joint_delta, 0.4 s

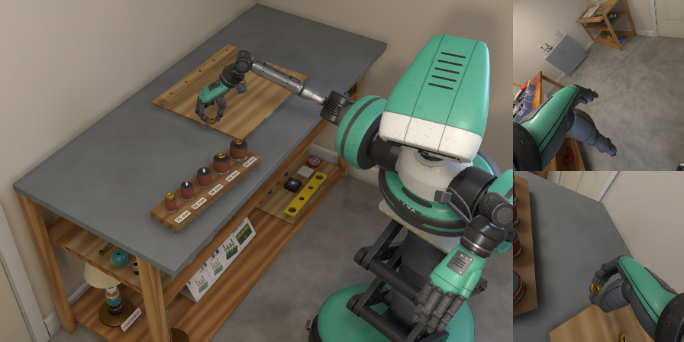R joints -36 40 89 97 70 -80 -14, 192 -727 84, -1 -1 -100, 82 -58 0, 17, tips 15 30 124, 23 62 125, 6 62 125, -10 43 56, -22 42 51. L joints 129 75 -69 125 91 -98 50, 441 250 308, 0 0 -100, -100 0 0, 96, tips 15 12 123, 21 -106 124, 4 -106 125, -13 -107 122, -28 -104 102. Torso joints 134. Base. Camera 1228 555 1337, -52 -54 -67, -72 69 1

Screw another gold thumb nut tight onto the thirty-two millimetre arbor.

R500541443600506502599485t500513496i499495498m501492497r500500500l500500500 L501499501499501499500500 B500500500
